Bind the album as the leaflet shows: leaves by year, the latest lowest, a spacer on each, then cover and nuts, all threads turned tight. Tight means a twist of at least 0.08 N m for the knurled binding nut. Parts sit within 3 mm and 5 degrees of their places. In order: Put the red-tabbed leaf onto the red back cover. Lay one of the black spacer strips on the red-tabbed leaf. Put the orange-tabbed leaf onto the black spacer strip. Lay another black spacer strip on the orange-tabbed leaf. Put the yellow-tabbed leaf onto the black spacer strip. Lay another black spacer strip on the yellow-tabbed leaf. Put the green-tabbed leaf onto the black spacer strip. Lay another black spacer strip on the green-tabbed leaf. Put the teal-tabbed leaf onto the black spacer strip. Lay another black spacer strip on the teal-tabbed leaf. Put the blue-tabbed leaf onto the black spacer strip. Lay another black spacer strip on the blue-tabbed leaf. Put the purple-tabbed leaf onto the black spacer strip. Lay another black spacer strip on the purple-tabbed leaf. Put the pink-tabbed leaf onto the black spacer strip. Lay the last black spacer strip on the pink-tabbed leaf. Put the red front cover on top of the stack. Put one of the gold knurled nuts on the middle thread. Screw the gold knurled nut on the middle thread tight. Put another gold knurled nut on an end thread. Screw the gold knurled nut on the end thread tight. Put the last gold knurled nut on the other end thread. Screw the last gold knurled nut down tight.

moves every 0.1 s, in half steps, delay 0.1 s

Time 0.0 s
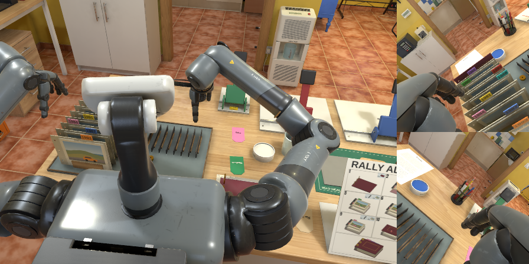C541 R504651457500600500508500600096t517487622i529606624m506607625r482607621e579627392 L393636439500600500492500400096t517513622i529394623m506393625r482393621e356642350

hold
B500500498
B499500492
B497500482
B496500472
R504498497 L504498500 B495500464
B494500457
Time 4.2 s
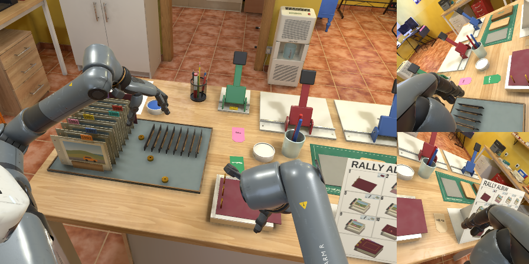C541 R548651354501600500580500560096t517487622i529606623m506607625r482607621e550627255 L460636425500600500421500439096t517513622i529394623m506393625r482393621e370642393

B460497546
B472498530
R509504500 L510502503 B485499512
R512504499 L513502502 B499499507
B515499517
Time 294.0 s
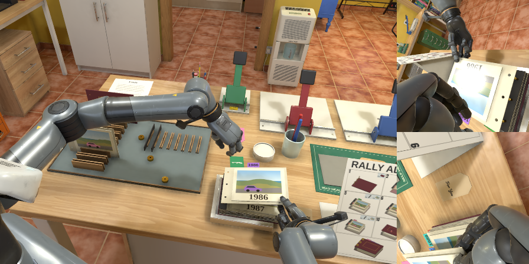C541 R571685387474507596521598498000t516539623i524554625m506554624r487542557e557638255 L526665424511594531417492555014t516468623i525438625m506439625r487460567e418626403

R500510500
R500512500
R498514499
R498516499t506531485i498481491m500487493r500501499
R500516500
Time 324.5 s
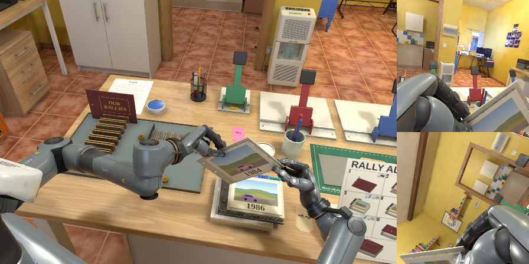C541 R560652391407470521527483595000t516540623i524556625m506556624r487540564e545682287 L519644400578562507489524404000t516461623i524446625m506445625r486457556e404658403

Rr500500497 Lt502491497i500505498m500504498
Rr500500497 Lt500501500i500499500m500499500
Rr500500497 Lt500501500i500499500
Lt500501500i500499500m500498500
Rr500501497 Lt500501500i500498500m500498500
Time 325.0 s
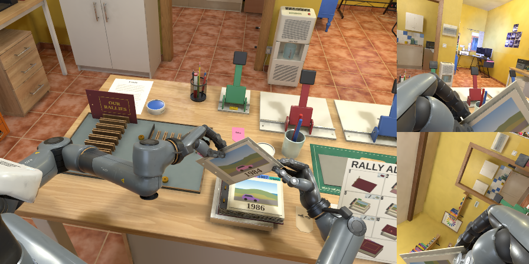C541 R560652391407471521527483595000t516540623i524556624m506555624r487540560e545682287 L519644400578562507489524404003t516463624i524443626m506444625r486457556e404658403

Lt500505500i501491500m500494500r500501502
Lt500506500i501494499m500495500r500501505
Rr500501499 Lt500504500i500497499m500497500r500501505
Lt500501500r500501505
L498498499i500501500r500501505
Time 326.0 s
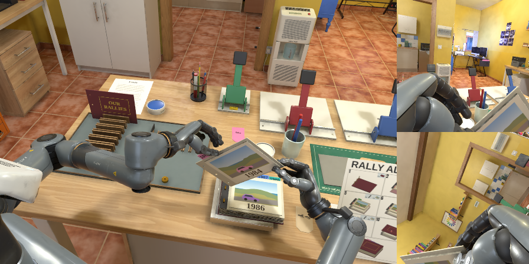C541 R560652391407471521527483595000t516540623i524556624m506555624r487542557e545682287 L515640400576565503481527406014t516468624i525438625m506438625r487460566e400656404

R515510492491502504500 L497492510511528522500
R524514483482504509500 L503498511511530522500
R530516477474506511500 L508502511514530521500
R530516473469506511500 L508502511514528521500
R531516471467506512500e519474442 L508504511514528521500
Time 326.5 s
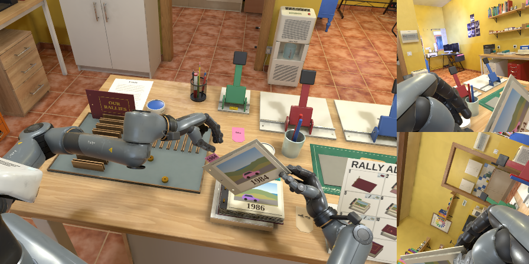C541 R566655388410469529531500595000t516540623i524556624m506555624r487542557e547681281 L515640402561579493451531419014t516468624i525438625m506438625r487460566e394648406

R528516472466508514500e517470441 L508504511515530519500
R524514474469510513500e513468444 L508504511515530519500
R520514474469510513500e510466445 L508504511513530518500
R516514477468510510500 L508506511514530516500
R512512477468512510500 L505506512517530515500
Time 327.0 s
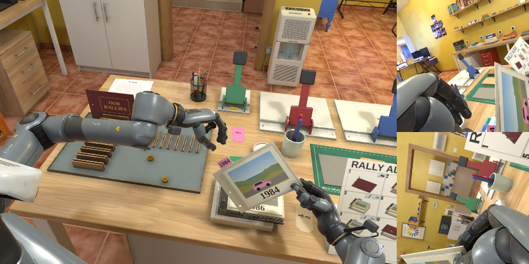C541 R573659381417470546537533587000t516540623i524556624m506555624r487542557e550673265 L516641405544589490425530441014t516468624i525438625m506438625r487460566e394640407

R508512480468514510500 L503506511518530514500
R506512480469514509500 L503506511516532513500
R503512481469516509500 L503506511516532513500
R500512482469516509500 L503508511517532511500
R498512483470516507500 L503508511517532511500
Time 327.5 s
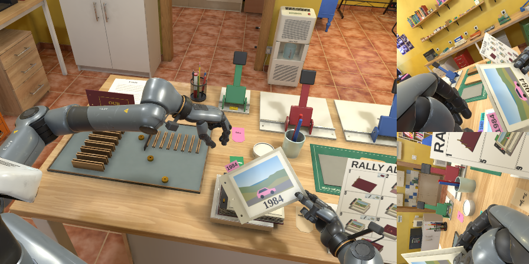C541 R575663376427479565543560567000t516540623i524556624m506555624r487542557e552659251 L517643408530595494408527470014t516468624i525438625m506438625r487460566e396635407

R497510485470516507500 L504510513517532511500
R496510487470518507500 L504514513519532512500
R495512488470518507500e498420486 L506518514520530510500
R494514490470518510500 L508518515520530510500
R495514497471520512500 L510524516520530510500
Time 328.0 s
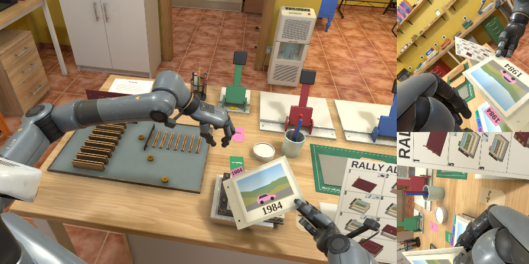C541 R575667373440496580547579540000t516540623i524556624m506555624r487542557e552637243 L519647412520598503402520503014t516468624i525438625m506438625r487460566e401632407

R494516504473520513500e495418518 L511526519520530510500
R493516510475520514500e497440523 L512530520520530510500
R494518515477522518500e502472519 L514532521521530511500
R496516525483524520500e511518513 L516534522521530511500
R493520535486524522500 L517534520521530511500
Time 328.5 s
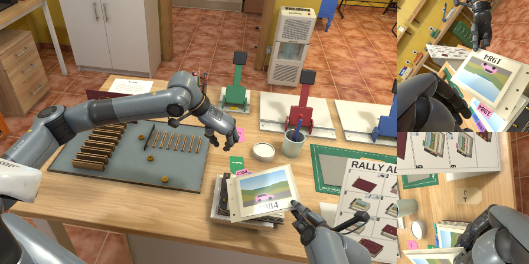C541 R574672375457508590540591511000t516540623i524555624m506555624r487542557e552620248 L522655418514598517406508533014t516468624i525438625m506438625r487460566e409632406

R491528543492524525500 L517538520521528511500
R492532546494522524500 L516536522520526510500
R492536537495518518500 L511528517514520507500
R495534522496512512500 L508518511509512505500
R496524507499506506500 L503508504506506501500
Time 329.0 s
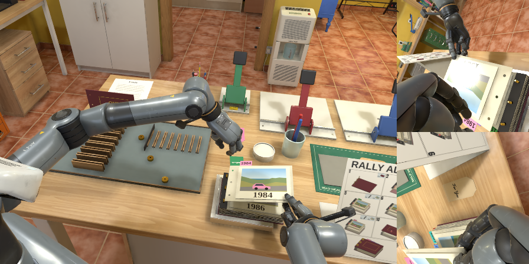C541 R573680386472508596523597499000t516540623i524555624m506555624r487542557e557635253 L526664423511595530416493554014t516468624i525438625m506438625r487460566e418633403

R499514502 L500500500503502499500
Rt507531484i499484493m500484491r500501500
hold
hold
hold
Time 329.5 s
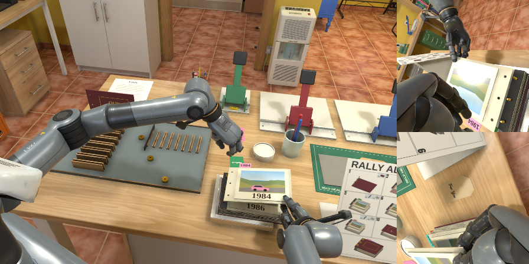C541 R573683387474508596521598498000t517540623i524556624m506555624r486543557e557639255 L526665424512594531417492555014t516468624i525438625m506438625r487460566e419633403

hold
hold
R496502500502500501500
R493504501504498502500
R492506503506496501500
R491506504509496500500
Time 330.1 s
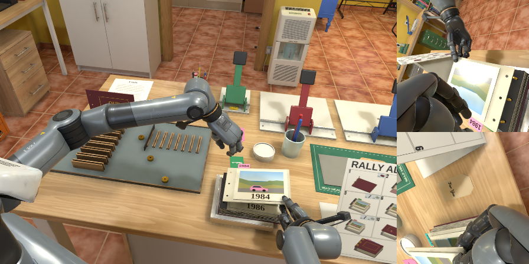C541 R572684387473506596521598500000t517540623i524556624m506555624r486543557e557639255 L526665424512594531417492555014t516468624i525438625m506438625r487460566e419633403

R492508503506496501500
R493508501
R496510500502498501500
R498512499
R500514500
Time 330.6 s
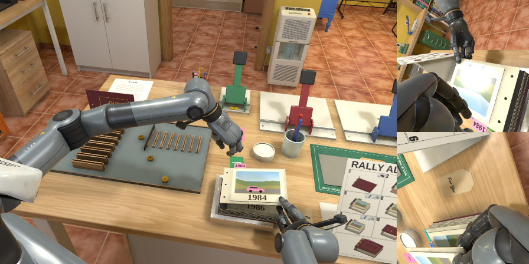C541 R570686387470502595520598504000t517540623i524556624m506555624r486543557e557642255 L526665424512594531417492555014t516468624i525438625m506438625r487460566e419633403

R500514500
R500514500
R500512500
R498508499
Rt505531484m500485492
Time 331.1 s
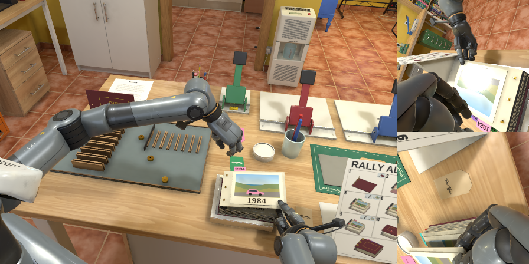C541 R570690387470502595520598505000t517540623i524556624m506555624r486543557e557644255 L526665424512594531417492555014t516468624i525438625m506438625r487460566e419633403

hold
hold
R499496502t502517494i499491497m500492497 L487504507500498500500
R499494502499500497500t501500500i500499500m500499500 L474512516498494499500
R497494501t500499500i500501500m500501500 L450522531497488496500
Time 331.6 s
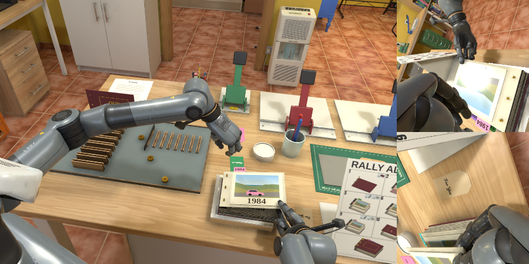C541 R570690387470502595520598504000t517539624i524556624m506555624r486543557e557644255 L525666425511594531416492554014t516468624i525438625m506438625r487460566e418633403

R496494500t500499500i500502500m500502500 L433530542498484495500e426516518
R498496499493502501500t500499499i500502499m500502499 L423536548498484495500
R498500499484504501500t500498500i500503500m500503500 L418538550498482495500
R498502499477506502500t500495500i500505500m500505500r500499504 L420540551498484495500
R496502498473506500500r500499505 L421542549498484495500
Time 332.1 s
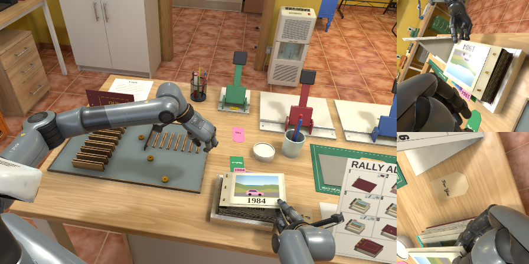C541 R570690387472510595521598496007t517536624i525560624m506559624r486543557e557643256 L505674437511594532409497541014t516468624i525438625m506438625r487460566e399638407

R496504495471506499500r500499505 L419542548500486496500
R496506491471506499500r500499505 L416538549500486496500
R496508482480504499500r500499504 L414536546498488495500
R496510473r500499504 L412534545498488495500e428504483
R496508473 L412530545498488495500e433498481
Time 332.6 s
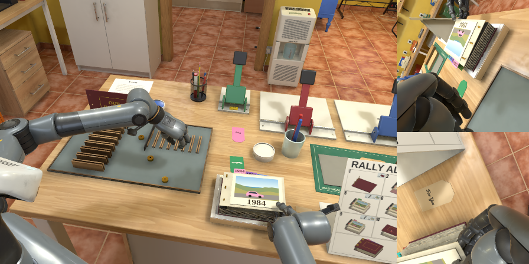C541 R569692384477531592521594474014t517532624i525563625m506562624r487541565e559641259 L482685450511594533404502528014t516468624i525438625m506438625r487460566e378644405

R496502478500500500500m500499500 L410528544496488494500e439500480
R496492478 L410530544496488494500e440502476
R498478479 L410530544496488495500e450498479
R497450480501496498500i500498500 L415534542497488496500
R498434483503488495500 L427536541498490495500
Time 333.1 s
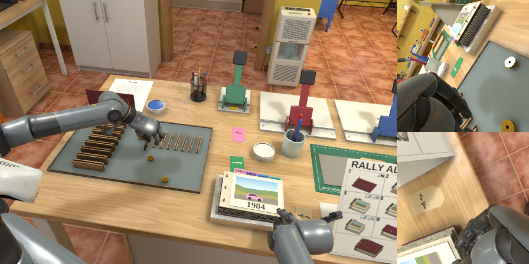C541 R568689378477531592521594474013t517532624i525563624m506561624r487540567e557634254 L458693462513594532402507517014t516468624i525438625m506438625r487460566e362644399

R501448494505478489500i500499500 L450534531497494496500
R504474506509470487500 L477528519498496499500
R507492513510468485500 L493518510
R507500513510468485500 L501506503
R503500513510466485500
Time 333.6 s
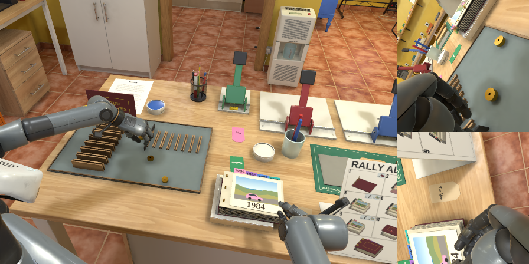C541 R568680378459529587536592486013t517532624i525562624m506561624r487540567e556628252 L449700468513594532401510512014t516468624i525438625m506438625r487460566e358646397

R502502514511466483500
R502504514511468483500e508528515
R503504513511468483500e506526514
R503504511511468483500e506524514
R502504510512470481500e503526511
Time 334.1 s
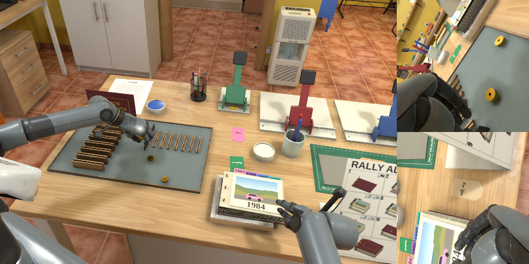C541 R568681381438529573551585509013t517532624i525562624m506561624r487540567e558636256 L449700467513594532401509512014t516468624i525438625m506438625r487460566e358646397

R502500510512470481500e503528515
R501500507512470481500e503524515
R501500507512470481500
R501498507512470481500
R499496506514470482500
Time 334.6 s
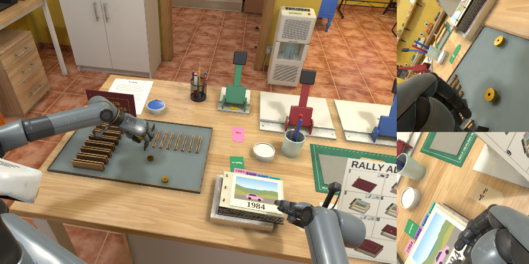C541 R568681383425534557559573534013t517532624i525562624m506561624r487540567e559643260 L449700468513594532401509512014t516468624i525438625m506438625r487460566e358646397

R500496504515470480500
R499496502513470480500
R498496504515472480500
R498496504515472480500
R495496504513472480500
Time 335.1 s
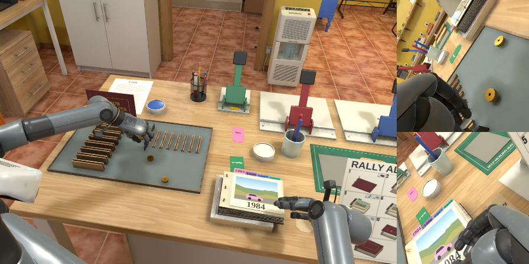C541 R567681383419543540558556559013t517532624i525562624m506561624r487540567e559648264 L449700468513594532401509512014t516468624i525438625m506438625r487460566e358646397

R492498507514472478500
R488498510514472478500
R488498510514472478500
R486498513514474478500
R483500516514474478500
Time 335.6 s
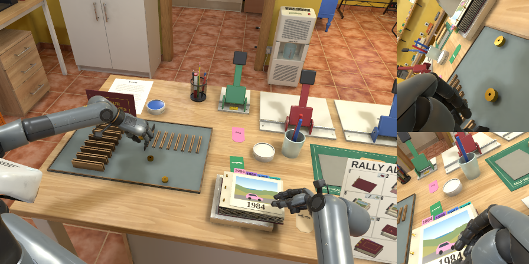C541 R565681385421556524550536579013t517532624i525562624m506561624r487540567e559652268 L449700468513594532401509512014t516468624i525438625m506438625r487460566e358646397

R481502515514474478500
R480502517515474476500
R477502519515474476500
R475502523512474477500
R473502522512474477500
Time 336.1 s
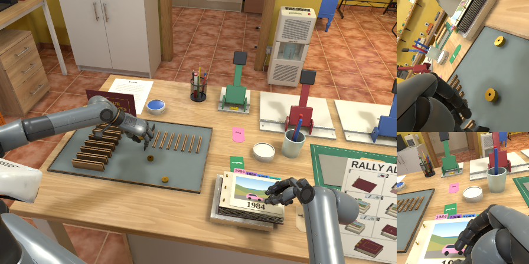C541 R560682390430570513534516593013t517532624i525562624m506561624r487540567e559655274 L449700467513594532401509512014t516468624i525438625m506438625r487460566e358646397

R473504522514476478500
R473504522514478478500
R480502517511484483500e500500513
R487502511505490489500
R495502506503496495500
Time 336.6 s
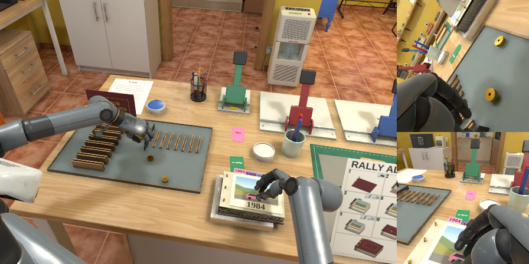C541 R554683395443581509516501599013t517532624i525562624m506561624r487540567e559657280 L449700468513594532401509512014t516468624i525438625m506438625r487460566e358646397

hold
hold
hold
L501508503
L503518508
L504530513
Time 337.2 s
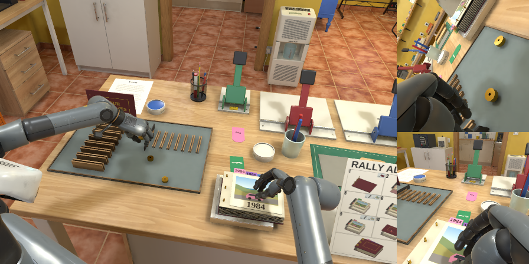C541 R553683396444582509515500599013t517532624i525562624m506561624r487540567e559657280 L449700468513594532401509512014t516468624i525438625m506438625r487460566e358646397

L505536516
L505534512
L503524508
L501512503
hold
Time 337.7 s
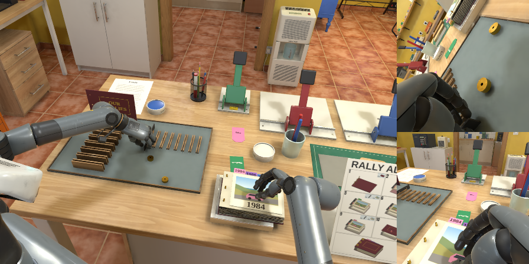C541 R553683396444582509515500599013t517532624i525562624m506561624r487540567e559657280 L450708471513594532401510512014t516468624i525438625m506438625r487460566e362651398

L500500500
Lt500497500i500503500m500503500
Lt500495500i499506500m500506500
hold
Lt500495500i499506500m500506500
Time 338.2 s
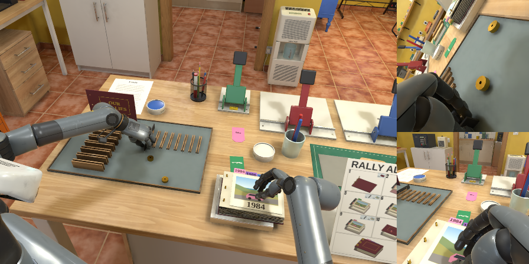C541 R553683396444582509515500599013t517532624i525562624m506561624r487540567e559657280 L450709471513594532401509512006t516465624i524442625m506442625r487460566e362651398

Lt500495500i499506500m500506500
Lt500495500
Lt501493498i500504498m500504498
Lt503481492i499509495m500509494r500500498
Lt505470484i499515492m500514490r500500497
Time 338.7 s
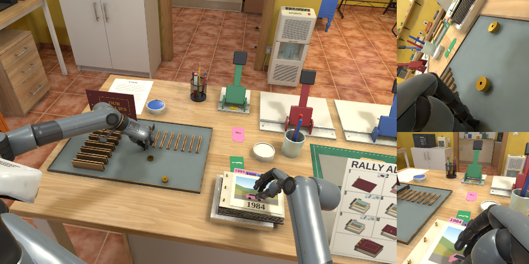C541 R553683396444582509515500599013t517532624i525562624m506561624r487540567e559657280 L450709471513594532401510512000t516462624i524447625m506446626r487460566e362651398

L500500500t505469483i499516492m500515490
Lt505469484i499517492m500516491r500500497
Lt505470485r500500497
R498498499t500497500i500503500m500503500 L500498500
R495494502504496500500t500492500i501508500m500508500 L500494500r500500497
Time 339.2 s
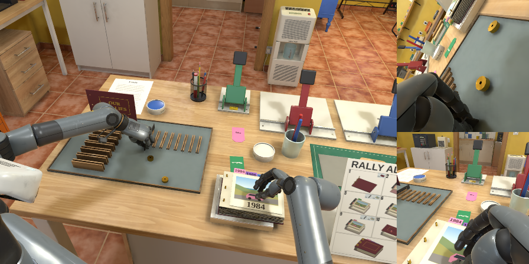C541 R553683396444582509515500599013t517532624i525562624m506561624r487540567e559657280 L450709471513594532401509512000t516460623i524447624m506447624r487459561e362651398

R491490509509492500500t500489500i501511500m500511500 L500486500
R482484518514486498500 L500470500
R475476523522480496500 L501454498501500498500r500499498
R472474524527476496500i500501500 L510438489498500495500
R471474526527476496500 L526434475497502492500
